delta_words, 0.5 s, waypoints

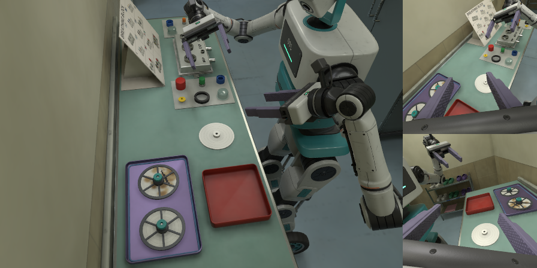R 30 684 980, 25 25 -94, -90 41 -13, 128. L 155 596 638, -62 55 56, 69 4 72, 73. Camera 1813, 0 75 67, 100 0 0

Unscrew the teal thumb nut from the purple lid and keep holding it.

R near 1 L left 101 down 103 away 7 tipaway 2 cw 17 tipleft 7 close 23
